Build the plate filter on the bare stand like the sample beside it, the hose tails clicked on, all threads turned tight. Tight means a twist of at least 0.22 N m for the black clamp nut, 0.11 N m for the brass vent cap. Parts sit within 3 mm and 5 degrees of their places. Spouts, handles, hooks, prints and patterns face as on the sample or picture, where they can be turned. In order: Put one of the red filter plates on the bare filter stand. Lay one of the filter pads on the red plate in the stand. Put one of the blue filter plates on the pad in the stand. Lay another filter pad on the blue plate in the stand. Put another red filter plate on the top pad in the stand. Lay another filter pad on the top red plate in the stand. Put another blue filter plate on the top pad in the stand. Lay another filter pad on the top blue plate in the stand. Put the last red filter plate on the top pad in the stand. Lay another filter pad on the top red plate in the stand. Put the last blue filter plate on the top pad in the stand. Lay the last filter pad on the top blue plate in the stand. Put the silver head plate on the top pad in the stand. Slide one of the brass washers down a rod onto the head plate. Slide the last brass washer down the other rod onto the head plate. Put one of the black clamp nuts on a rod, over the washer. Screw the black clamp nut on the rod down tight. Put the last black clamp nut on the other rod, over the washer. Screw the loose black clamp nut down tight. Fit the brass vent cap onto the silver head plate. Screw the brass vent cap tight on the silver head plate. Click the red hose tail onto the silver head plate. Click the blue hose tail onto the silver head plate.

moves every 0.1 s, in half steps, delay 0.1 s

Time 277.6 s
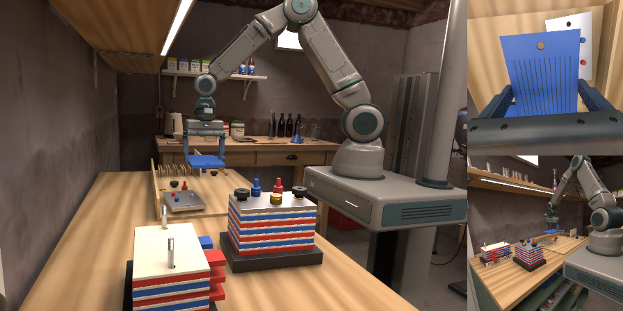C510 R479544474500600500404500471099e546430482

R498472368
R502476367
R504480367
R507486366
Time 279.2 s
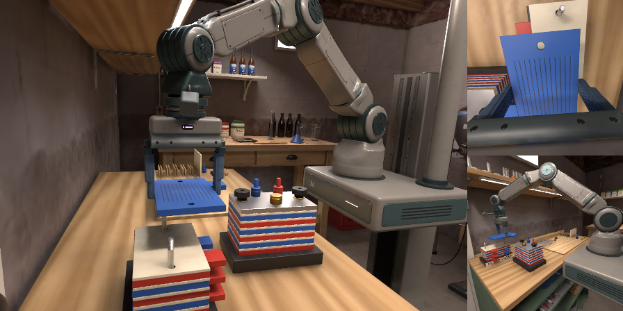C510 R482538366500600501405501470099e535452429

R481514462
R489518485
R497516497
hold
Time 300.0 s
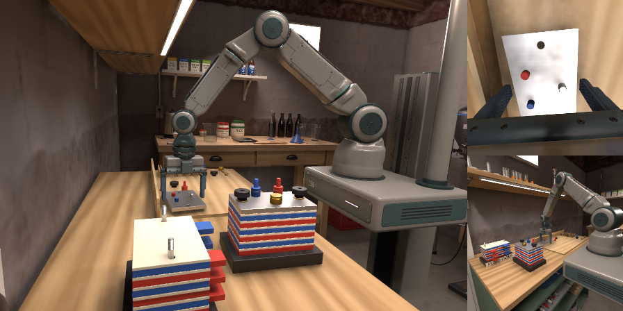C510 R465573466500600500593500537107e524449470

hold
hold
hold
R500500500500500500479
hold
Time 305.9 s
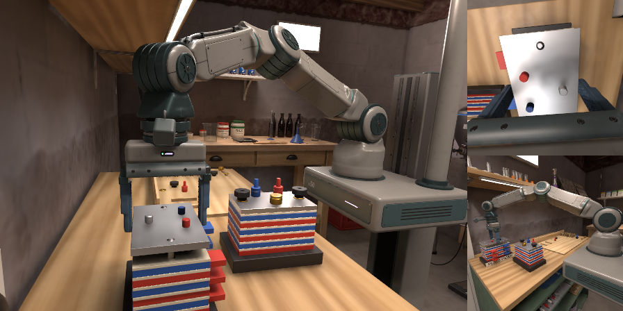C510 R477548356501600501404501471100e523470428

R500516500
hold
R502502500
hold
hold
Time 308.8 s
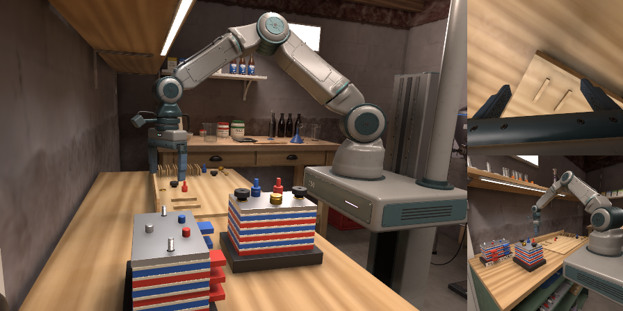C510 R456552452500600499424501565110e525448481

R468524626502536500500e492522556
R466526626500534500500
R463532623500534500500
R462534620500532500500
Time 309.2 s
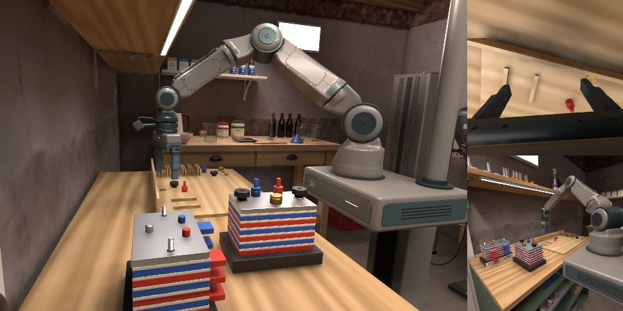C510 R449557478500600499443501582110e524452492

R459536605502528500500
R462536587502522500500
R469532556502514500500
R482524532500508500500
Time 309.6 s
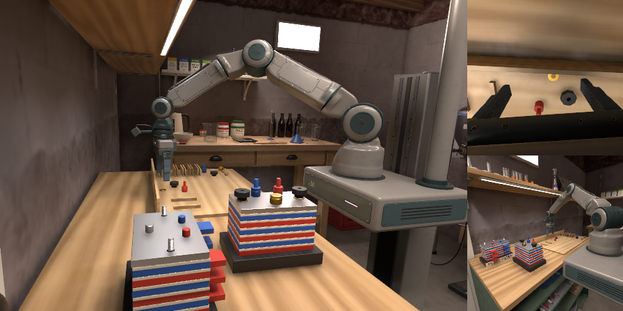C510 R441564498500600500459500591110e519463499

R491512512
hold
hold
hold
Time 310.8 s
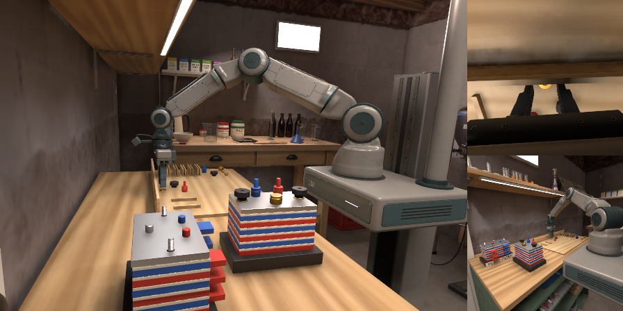C510 R441573500501600500466500594036e516469501

R500520500
R500512500
hold
R500504500
hold
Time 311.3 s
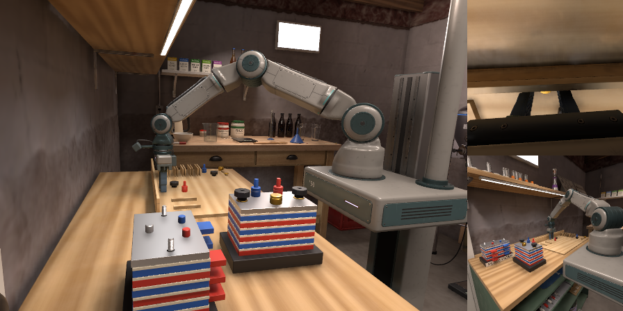C510 R441577500500600500467500594036e515471501

hold
R500504500500502500497
hold
R500504500500500500497
R500504500500500500497
R500504500500500502497
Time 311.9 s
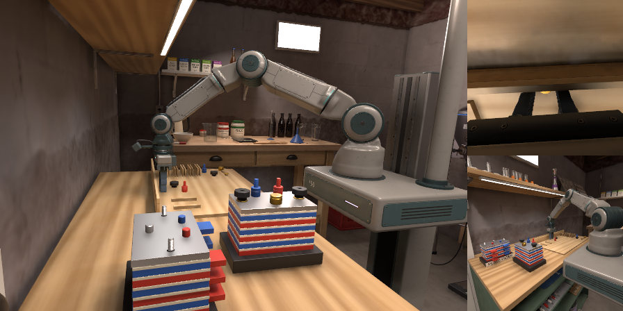C510 R441577500500600500467500594030e515471501

R500504500500500502497
R500504500500500500497
R500504502500500500497
R500504502500500500497
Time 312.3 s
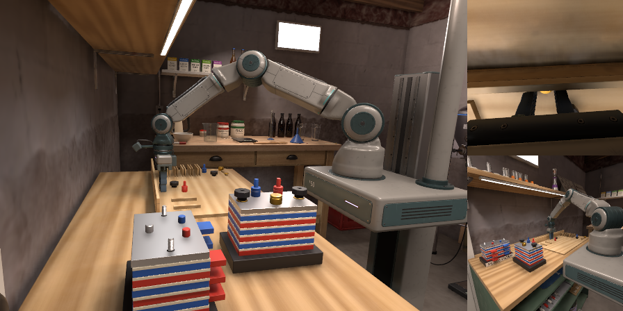C510 R441577500500600500467500595025e515471501

R500504500500500500497
R500504500
R500504500500500500497
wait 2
R500498498
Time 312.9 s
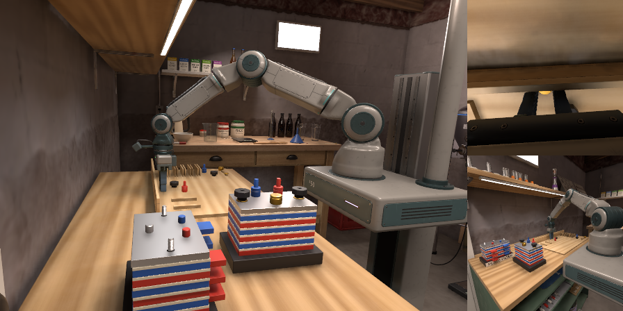C510 R441577500500600500467500595022e515471501

R503490497
R511478482500498500500
R523472458500496500500
R536468429500492500500
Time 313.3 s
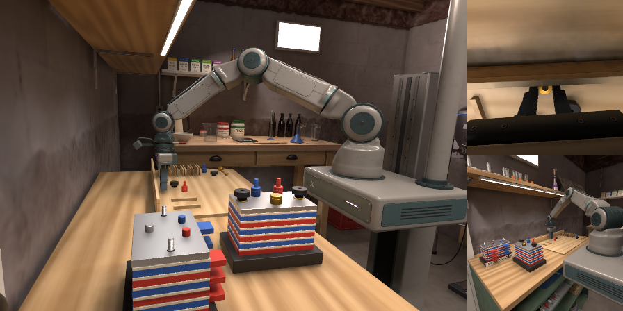C510 R443574498500600500467500594022e516469500

R549466403500490500500
R555462388500488500500e528438455
R554462382500488500500
R550464381500488500500
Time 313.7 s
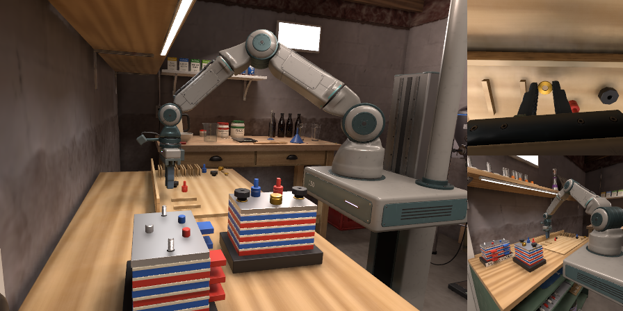C510 R453567478499600500460500592022e521457492

R549464378500486498500
R548464376500486498500
R544464375498486500500
R540464374498486500500
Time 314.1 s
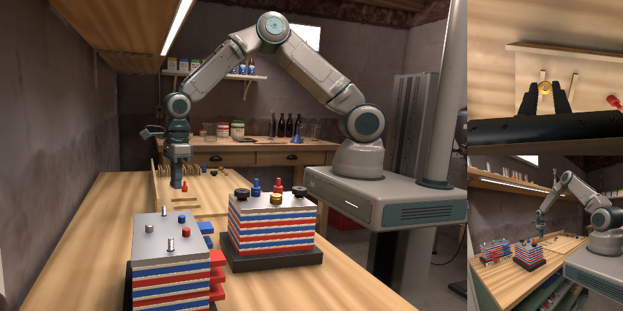C510 R463560453500600501451499587022e526447480

R538464373500488500500
R536466373500488498500e512490445
R534466370499486498500e507496448
R530468371498486500500e505502446
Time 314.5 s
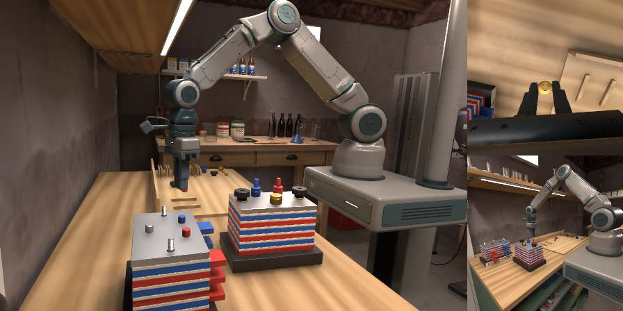C510 R471553427500600500444500583022e530443468

R526470370500486500500e505504439
R524470370500488500500e502512435
R523472368500488500500e498518434
R520474369500488500500
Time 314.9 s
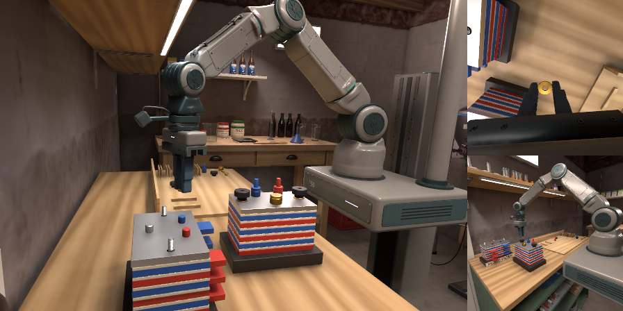C510 R476546401500600500436500577022e530444456

R517474368500488500500
R513476367498490500500
R511480365498490500500
R509484366500490500500
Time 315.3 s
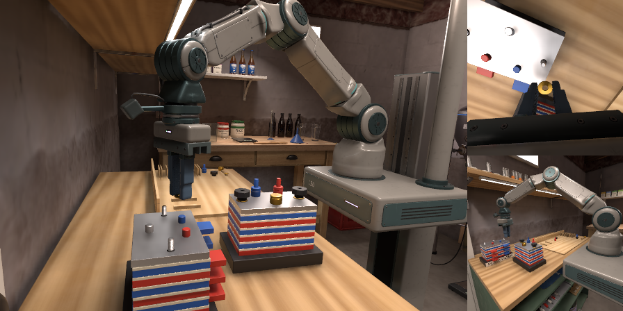C510 R479541373500600500430500572022e530451441

R506490370500490502500
R503496381500492502500
R499500399500494502500
R497508423
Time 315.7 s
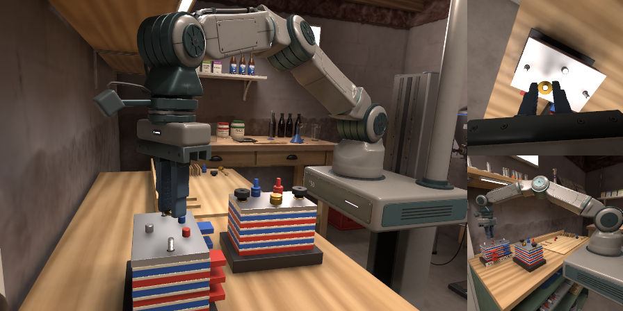C510 R481539348500600501426500567022e530466421

R497514448498498500500
R497512472
hold
R499500498500500502500
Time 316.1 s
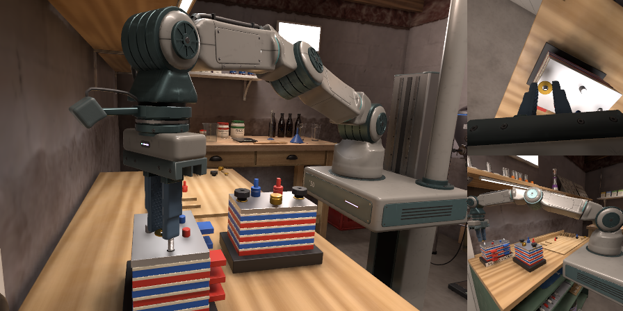C510 R480541338501600500425500566022e532481409

hold
R500500500
R500500502
hold
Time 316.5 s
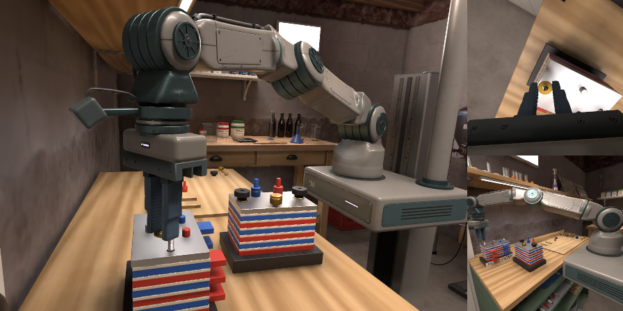C510 R480542338500600500425500566022e532482409

hold
R503500503
R505500505
R506500510
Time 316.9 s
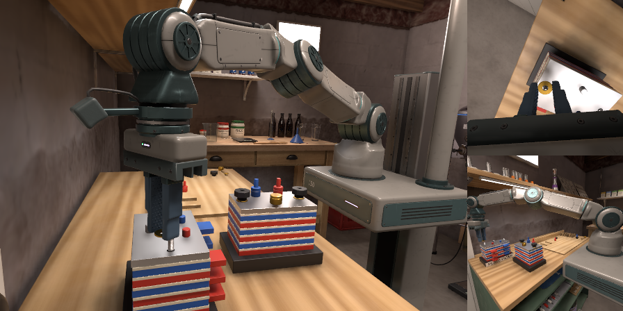C510 R480542338500600500425500566022e532481409

R508502508
R508504508
R505504505
R501502504
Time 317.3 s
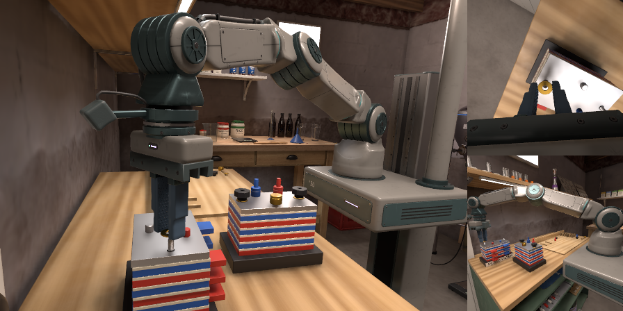C510 R482542340500600500425500566022e532476412

R501504502
R501506502
R500506500
R500508500
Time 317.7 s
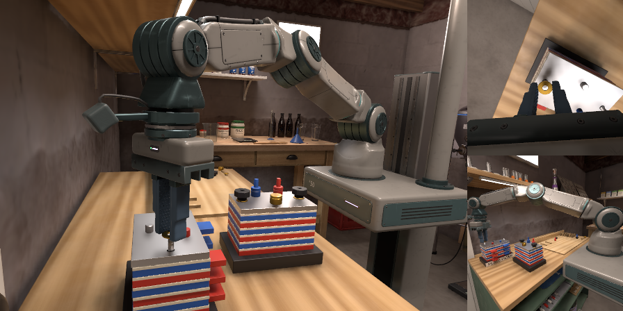C510 R482543340500600500425500566022e532475413

R500510500
R500512502
R500512502
R500510500
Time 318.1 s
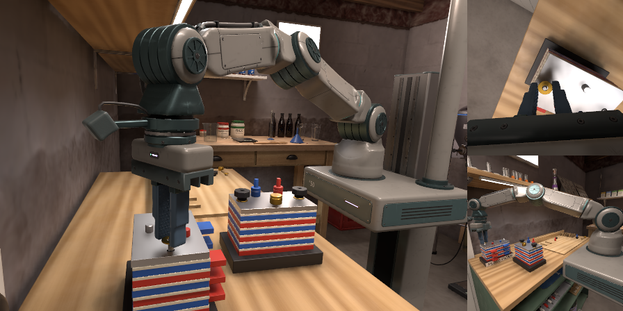C510 R482545340500600500425500566022e531476412

R500510500
R500510500
R500510500
R500506500
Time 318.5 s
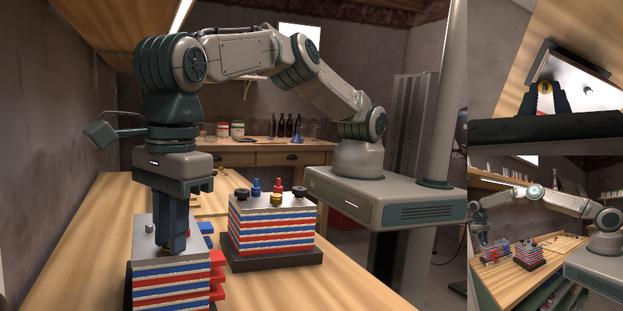C510 R482548340500600500425500566022e531477412

hold
hold
hold
R500496500500500500514
R500492500
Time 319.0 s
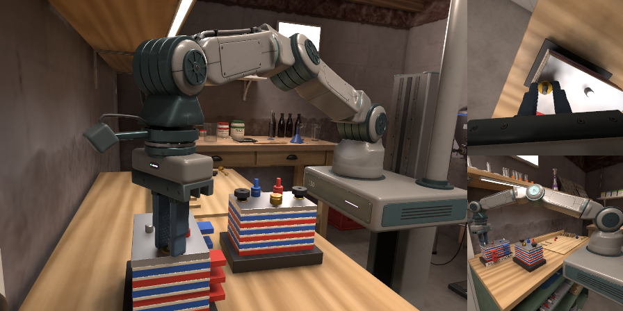C510 R482548340500600500425500566030e531477412

R500488500
R500488500
R500488500
R500484502
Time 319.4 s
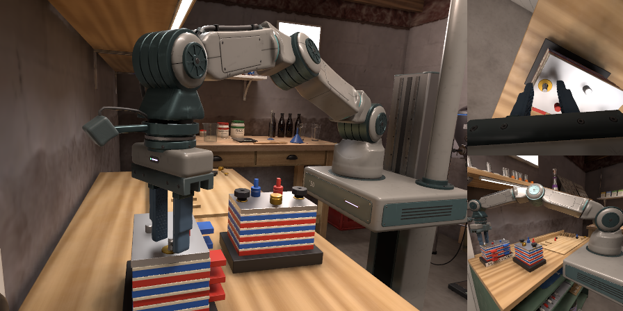C510 R482546340500600500425500566036e531477412

R500472510500502500500
R500462525500506500500
R499468553500512500500
R498480584500520500500e490422574
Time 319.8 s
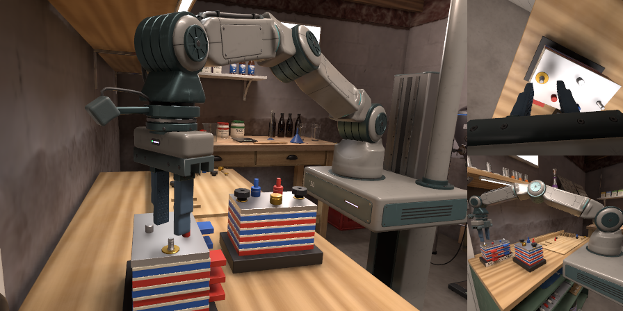C510 R482540343500600500427500568036e532472414

R495496610500528500500
R496504625500532498500
R498510631500534498500
R499512634500534498500
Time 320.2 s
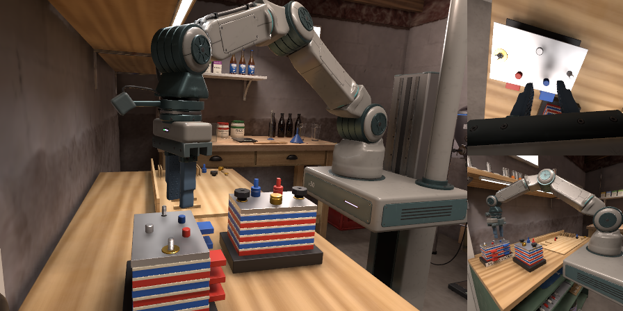C510 R481540366500600500441500581036e531456431

R500514634500536500500
R498516631500536500500
R500516632500536498500
R500518634500536498500
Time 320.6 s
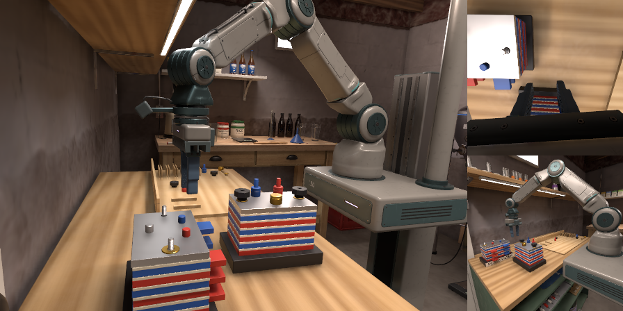C510 R481543393499600500464500593036e534443447

R500516632500538500500e517468562
R502516632500538500500
R502516632500536500500
R502516632502536499500
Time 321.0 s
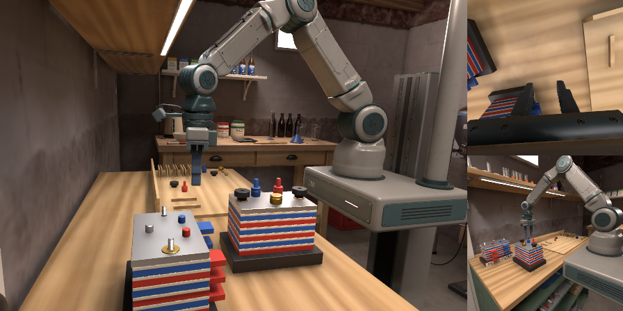C510 R481546421500600499490501599036e538436460

R504516631502538499500
R504516631500538500500
R506516633500538500500
R506516633500538500500
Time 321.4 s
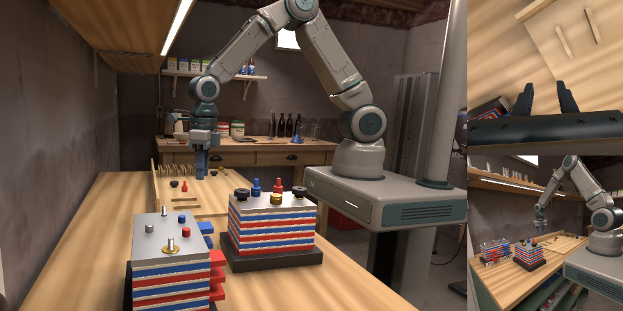C510 R482550447500600500517501599036e542432469

R508516634500540500500
R508516632502540500500
R508514632502538500500e503502552
R510514632500538498500
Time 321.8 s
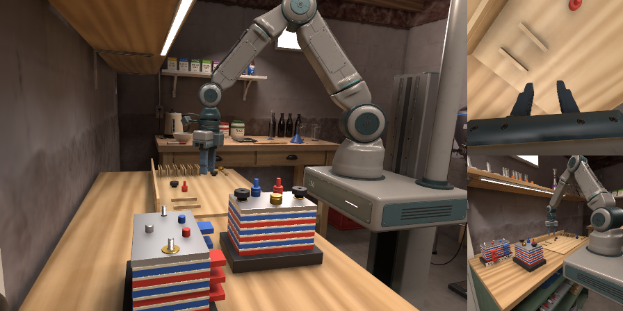C510 R483553475500600500543500590036e544431479

R512514635500538500500
R512514633500538500500
R515514630500538500500
R515514631500538500500
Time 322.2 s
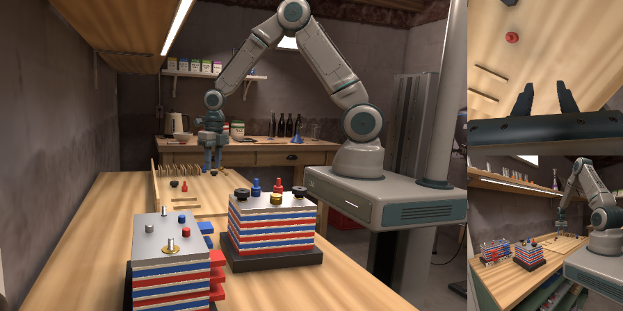C510 R485556502500600500566500575036e544433490

R516514632502538500500
R517514630502536500500
R519514630502536500500
R520514633500536500500
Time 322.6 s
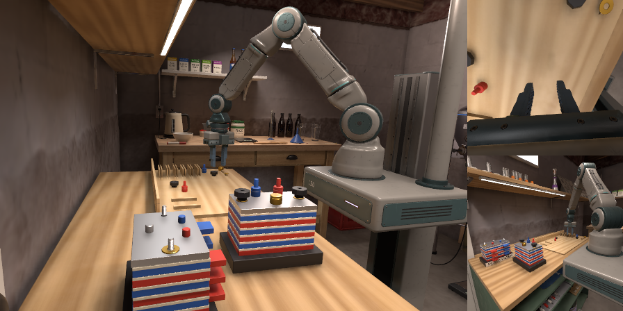C510 R489559529500600500584500555036e543436501

R523516631500536500500
R524516628500536500500
R523514615500532500500e502534558
R521514598502526500500e504532550
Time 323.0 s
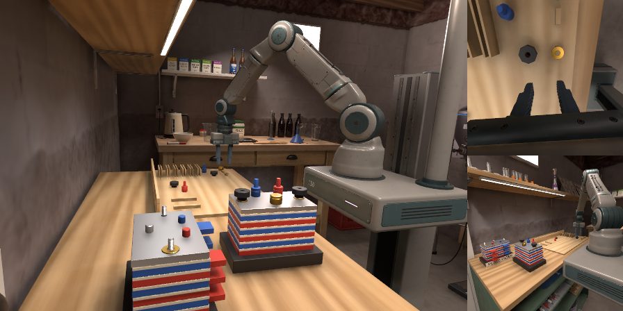C510 R494562558500600499596500529036e543445516

R516512568502518500500
R510510542502512500500
R503504519
hold
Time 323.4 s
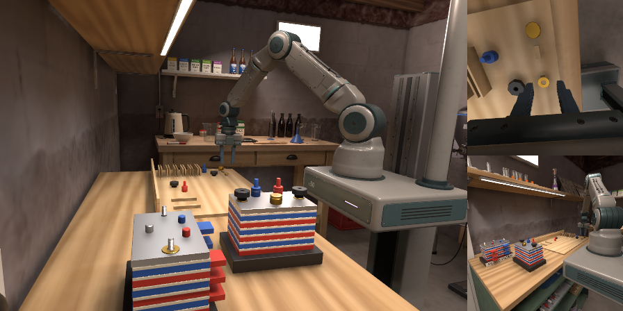C510 R496564568500600500598500520036e543448521

hold
hold
R500500498
R500502498
R500508494
